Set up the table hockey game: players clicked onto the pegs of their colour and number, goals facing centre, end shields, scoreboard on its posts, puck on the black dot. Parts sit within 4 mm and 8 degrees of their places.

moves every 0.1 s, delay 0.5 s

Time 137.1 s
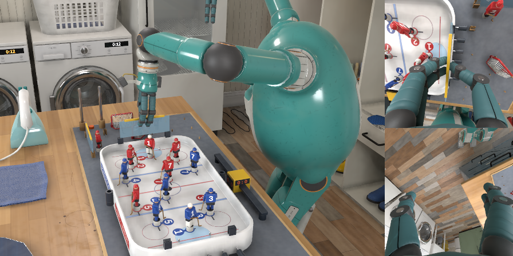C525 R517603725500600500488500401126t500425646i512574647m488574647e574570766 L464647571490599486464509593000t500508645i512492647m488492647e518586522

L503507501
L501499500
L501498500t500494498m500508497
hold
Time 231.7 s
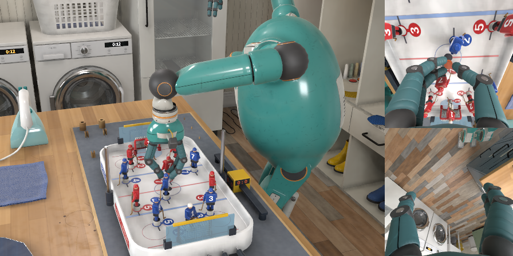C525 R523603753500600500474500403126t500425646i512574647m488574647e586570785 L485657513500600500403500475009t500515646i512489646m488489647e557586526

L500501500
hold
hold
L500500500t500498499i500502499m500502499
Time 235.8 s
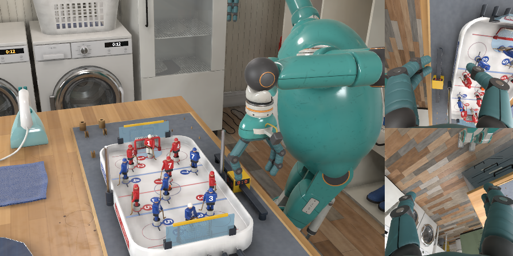C525 R539604735500600500489500401126t500425646i512574647m488574647e597570776 L537641492500600500408501461068t500543645i512459647m488458647e608586516

hold
L500500505500494500500
L499500512500487501500
L498500521499478501500
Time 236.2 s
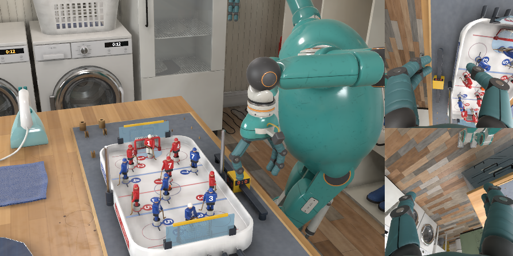C525 R540603734500600500489500401126t500425646i512574647m488574647e597570776 L538641492500600500408500461068t500543645i512459647m488458647e608586516

L497500528499471501500
L497500532500466502500e506498502
L496500534501463502500e505499502
L496500535501462502500e503497502
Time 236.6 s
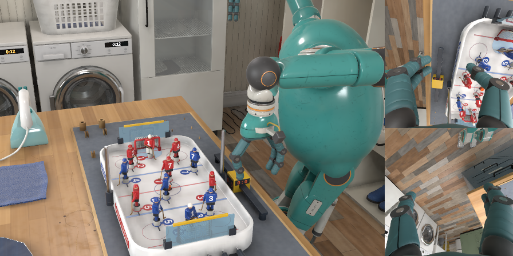C525 R540603734500600500489500401126t500425646i512574647m488574647e597570776 L538641493500600500411500455068t500543645i512459647m488458647e608586516

L496500536501462502500e502496502
L496500536501462503500e501496501
L497503534501463502500e498496501
L497510531501465502500e496496501
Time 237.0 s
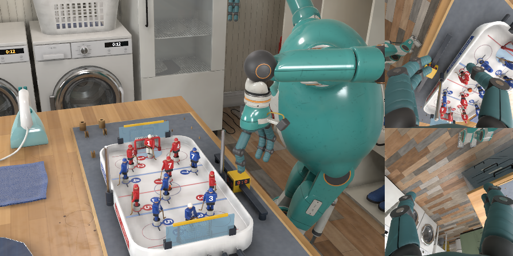C525 R540603734500600500489500401126t500425646i512574647m488574647e597570776 L537641506498600499439498421068t500543645i512459647m488458647e611584517

L497520528502469502500e495497500
L498530519502479502500e494498499
L499538511501488501500e492499498
L500532504
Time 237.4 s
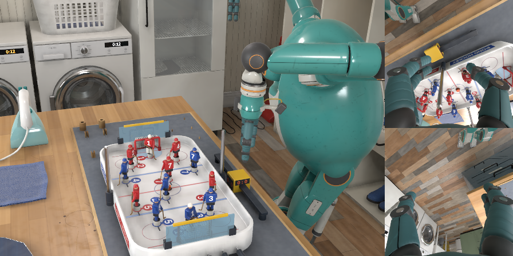C525 R540603734500600500489500401126t500425646i512574647m488574647e597570776 L535641521495600498491498400068t500543645i512459647m488458647e612583518

L500522501500498500500
L500513500
L500508500
hold
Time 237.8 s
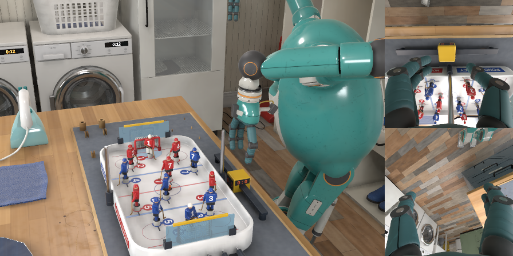C525 R540603734500600500489500401126t500425646i512574647m488574647e597570776 L533652531494600498530500405068t500543645i512459647m488458647e609581518

hold
L500500500
hold
hold
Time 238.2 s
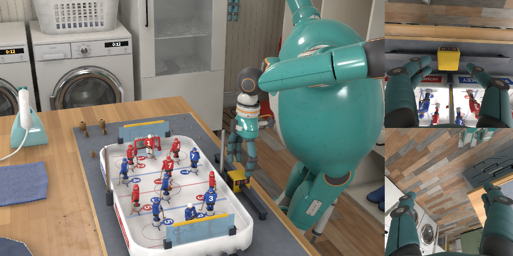C525 R540603734500600500489500401126t500425646i512574647m488574647e597570776 L533661532494600497533500406068t500543645i512459647m488458647e606581517

L500506501t500497500i500502500m500502500
L499513501501499500500t500493500i500505500m500505500
L499514500t500498500i500502500m500502500
L500512500500499500500t500493499i500506499m500506499
L500509500t500495500i500505500m500505500
L500505500i500505500m500505500
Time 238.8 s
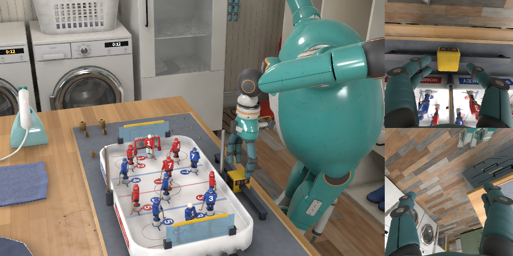C525 R540603734500600500489500401126t500425646i512574647m488574647e597570776 L533661532494600497533500406067t500543645i512459647m488458647e606581517

L500502500t500496500i500505500m500505500
L500501500t500496500i500505500m500505500
Lt500495500i500505500m500505500
Lt500501500i500500501m500501500
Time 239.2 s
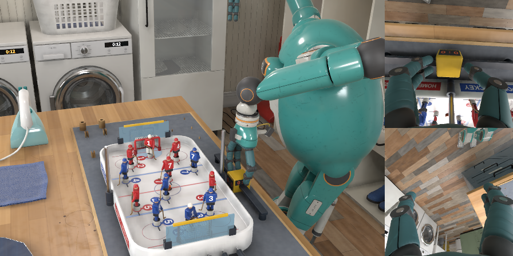C525 R540603734500600500489500401126t500425646i512574647m488574647e597570776 L533667532494600498534500406057t500537645i512463646m488463646e604581517

Lt500495499i500504499m500504499
Lt500489497i500508498m500508498
Lt500483496i500512497m500511497
Lm500511498
L500498500i500512498m500512498
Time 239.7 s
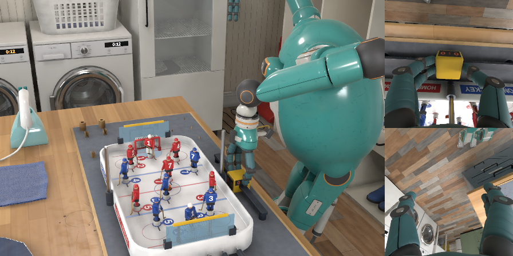C525 R540603734500600500489500401126t500425646i512574647m488574647e597570776 L533668532494600498535500406048t500533645i512468647m488468647e603581517

L500490500
L500479500e510502501
L500463500e513502502
L500450500e513501503
L500442500e510500502
L499439500500500500500e504501500
L499438500e498500499
